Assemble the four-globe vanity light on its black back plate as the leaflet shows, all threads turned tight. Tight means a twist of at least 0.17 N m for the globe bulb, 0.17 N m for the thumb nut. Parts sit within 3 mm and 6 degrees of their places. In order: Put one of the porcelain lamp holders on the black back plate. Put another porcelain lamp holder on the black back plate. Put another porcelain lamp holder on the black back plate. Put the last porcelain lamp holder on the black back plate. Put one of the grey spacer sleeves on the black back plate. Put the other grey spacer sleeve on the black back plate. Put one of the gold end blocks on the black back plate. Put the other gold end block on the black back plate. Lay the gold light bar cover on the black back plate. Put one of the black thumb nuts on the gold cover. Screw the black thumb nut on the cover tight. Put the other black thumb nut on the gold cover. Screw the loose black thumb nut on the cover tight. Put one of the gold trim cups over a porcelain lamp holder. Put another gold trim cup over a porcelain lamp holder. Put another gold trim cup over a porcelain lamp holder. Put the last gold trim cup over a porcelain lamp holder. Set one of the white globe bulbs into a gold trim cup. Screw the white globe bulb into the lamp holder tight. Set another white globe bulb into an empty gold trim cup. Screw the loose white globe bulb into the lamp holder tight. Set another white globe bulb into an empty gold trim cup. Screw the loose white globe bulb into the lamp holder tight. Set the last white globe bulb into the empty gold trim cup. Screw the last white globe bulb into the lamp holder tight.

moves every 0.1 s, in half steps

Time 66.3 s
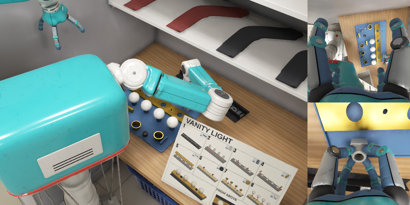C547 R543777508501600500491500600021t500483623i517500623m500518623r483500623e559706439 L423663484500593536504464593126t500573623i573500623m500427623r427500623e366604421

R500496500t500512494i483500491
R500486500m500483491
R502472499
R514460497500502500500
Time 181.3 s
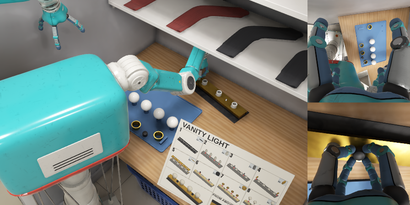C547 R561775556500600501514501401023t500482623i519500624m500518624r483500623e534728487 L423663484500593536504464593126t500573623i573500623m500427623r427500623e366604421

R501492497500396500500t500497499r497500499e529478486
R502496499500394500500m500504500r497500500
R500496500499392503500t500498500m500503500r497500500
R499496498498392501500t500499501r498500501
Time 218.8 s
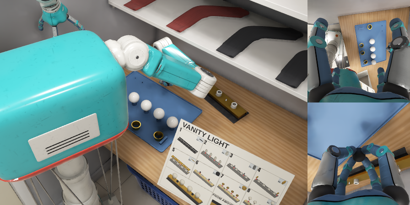C547 R522764528513599500570491571018t500484622i516500622m500516622r484500622e547703463 L423663484499593536503464593126t500573623i573500623m500427623r427500623e369585426

R597502497503534510500
R596502492504534507500
R594504489507532505500
R594504484511534503500
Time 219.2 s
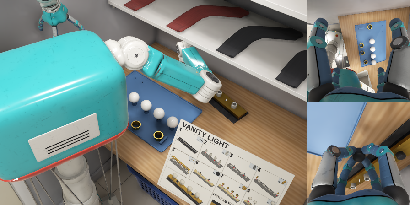C547 R543765527506600501586494550018t500484622i516500622m500516622r484500622e550701455 L422663484499593536503464593126t500573623i573500623m500427623r427500623e369585426

R595504482511534503500
R594504480511534503500
R593504478508534502500
R593504478506534503500
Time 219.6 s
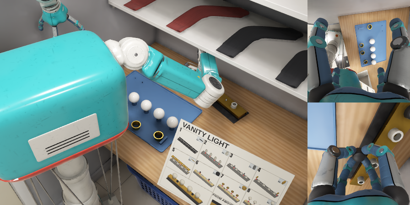C547 R564766524504600507596494526018t500484622i516500622m500516622r484500622e552700448 L423663484499593536503464593126t500573623i573500623m500427623r427500623e369585426

R594504475507534505500
R593504474506534506500
R587506475503532505500
R578512480501528506500
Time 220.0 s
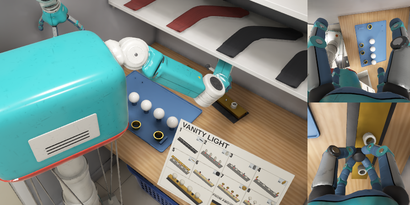C547 R584768519501600509600499501018t500484622i516500622m500516622r484500622e552699449 L423663484499593536503464593126t500573623i573500623m500427623r427500623e369585426

R563516481501524506500
R542514488500516504500
R523510492500508500500
hold
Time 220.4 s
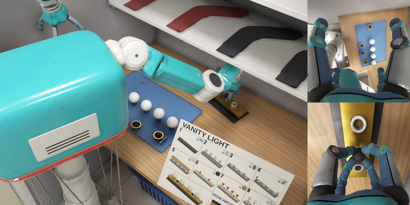C547 R592772517499600510600501490018t500484622i516500622m500516622r484500622e552699454 L423663484499593536503464593126t500573623i573500623m500427623r427500623e369585426

hold
hold
hold
Re490516506
R499498498498500501500e478530510
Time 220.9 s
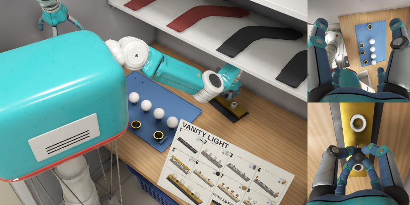C547 R592772517500600510600501490018t500484622i516500622m500516622r484500622e551700454 L423663484499593536503464593126t500573623i573500623m500427623r427500623e369585426

R497500499i486499493m500485494e475534512
Re476530511
hold
R499498498e491510505
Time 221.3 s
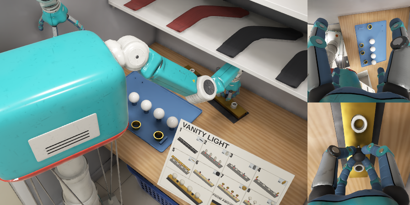C547 R592772517500600509600501490018t500485622i516500622m500516623r484500622e547706456 L422663484499593536503464593126t500573623i573500623m500427623r427500623e369585426

hold
hold
hold
R501498502
R502502503t500510495i486499493m500485492r515499492
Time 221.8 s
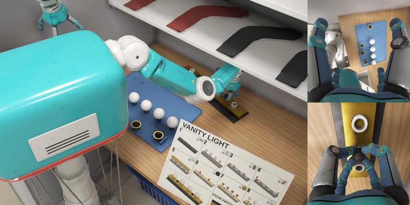C547 R592772517500600509600501490018t500485622i516500622m500516623r484500622e546707456 L422663484499593536503464593126t500573623i573500623m500427623r427500623e369585426

R500506504499502498500
R499506503
R498506501
R500508500
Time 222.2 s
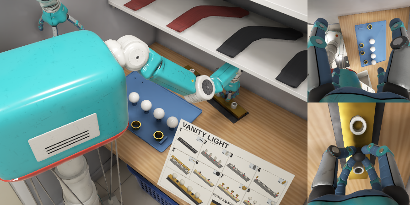C547 R592773518501600509599500489018t500484622i516500622m500516623r484500622e545707458 L422663484499593536503464593126t500573623i573500623m500427623r427500623e369585426

R500508500
R500506500
R500506500
R499508498
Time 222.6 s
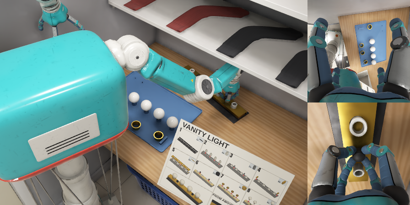C547 R592775518501600509599500489018t500484622i516500622m500516623r484500622e545707459 L422663484499593536503464593126t500573623i573500623m500427623r427500623e369585426

R499508498
R500508500
R500498500
hold
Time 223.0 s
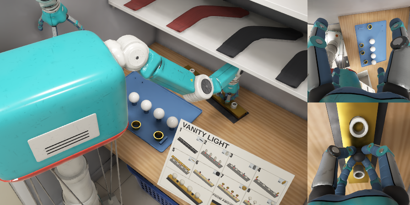C547 R592776518501600509599500489018t500485622i517500622m500516623r485500622e545707459 L422663484499593536503464593126t500573623i573500623m500427623r427500623e369585426

R500498500
hold
Ri485499492r514499493
hold
Rt500509495i486499493m500486493r513499494
Rt500504498i494500497m500494497r506500497
Rt500499500i501500500m500501500r499500500
Rt500498500i502500500m500502500r498500500
Rt500497500i503500500m500502500r497500500
Rt500496500i503500500m500503500r497500500
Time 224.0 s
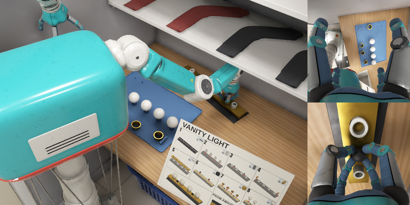C547 R592776518501600509599500489023t500482622i519500623m500519623r482500622e545707459 L423663484499593536503464593126t500573623i573500623m500427623r427500623e369585426

Rt500497500
Rm500503500r498500500
Rt500498500i502500500r498500500
R500498500496500500500t500498501r498500501
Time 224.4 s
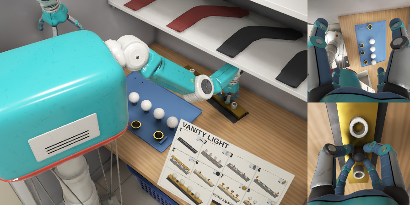C547 R592776518501600508599500489030t500479622i521500623m500522623r479500622e545707459 L422663484499593536503464593126t500573623i573500623m500427623r427500623e369585426

R500496500491500500500m500501500
R498494501489500501500
R498494501489500501500r499500500
R500496500492500502500
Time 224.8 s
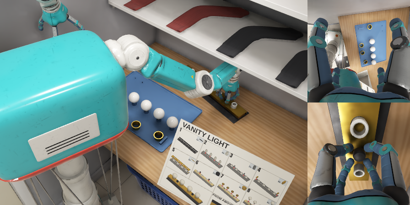C547 R592776518500600501599500489032t500477623i522500623m500522623r478500623e545706463 L422663484499593536503464593126t500573623i573500623m500427623r427500623e369585426

hold
hold
R500498500t500502500i499500500m500498500r501500500
Rt500505500i496500500m500495500r505500500
Rt500505500
